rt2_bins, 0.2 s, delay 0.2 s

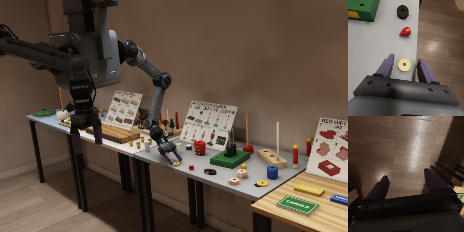R 349 -417 1160, 0 0 -100, 0 100 0, 94. L 248 342 810, 73 -23 -65, -30 -95 0, 62. Base. Camera 1230 -1268 1532, -50 83 -23, 86 50 -7

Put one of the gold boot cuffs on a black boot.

0 128 128 128 128 128 128 0 128 128 127 128 128 128 197 128 128 128
